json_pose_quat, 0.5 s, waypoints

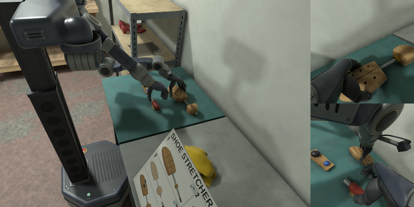R 422 -54 861, 1 0 -100, 99 12 1, 63, tips 15 8 124, 21 85 125, 4 86 125, -13 85 121, -28 88 109. L 580 -13 824, 1 -26 -97, -100 -5 0, 76, tips 15 -4 125, 21 -95 125, 4 -94 125, -12 -93 121, -28 -92 108. Base. Camera 89 -847 1556, 29 70 -65, 94 -35 4
{"right": {"position": [0.422, -0.054, 0.861], "rotation": [0.004, 0.663, 0.749, 0.003], "gripper": 0.063, "thumb": [0.015, 0.008, 0.124], "index": [0.021, 0.085, 0.125], "middle": [0.004, 0.086, 0.125], "ring": [-0.013, 0.085, 0.121], "little": [-0.028, 0.088, 0.109]}, "left": {"position": [0.580, -0.013, 0.824], "rotation": [0.088, 0.717, -0.685, 0.094], "gripper": 0.076, "thumb": [0.015, -0.004, 0.125], "index": [0.021, -0.095, 0.125], "middle": [0.004, -0.094, 0.125], "ring": [-0.012, -0.093, 0.121], "little": [-0.028, -0.092, 0.108]}, "base": [0.000, 0.000, 0.000]}

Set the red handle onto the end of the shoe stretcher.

{"right": {"position": [0.419, -0.055, 0.853], "rotation": [-0.001, 0.666, 0.746, -0.001], "gripper": 0.055, "thumb": [0.015, 0.013, 0.124], "index": [0.021, 0.080, 0.125], "middle": [0.004, 0.081, 0.125], "ring": [-0.013, 0.080, 0.121], "little": [-0.028, 0.083, 0.109]}, "left": {"position": [0.580, -0.013, 0.825], "rotation": [0.088, 0.716, -0.686, 0.094], "gripper": 0.061, "thumb": [0.015, -0.050, 0.115], "index": [0.020, -0.066, 0.124], "middle": [0.005, -0.081, 0.124], "ring": [-0.012, -0.086, 0.122], "little": [-0.027, -0.091, 0.109]}}
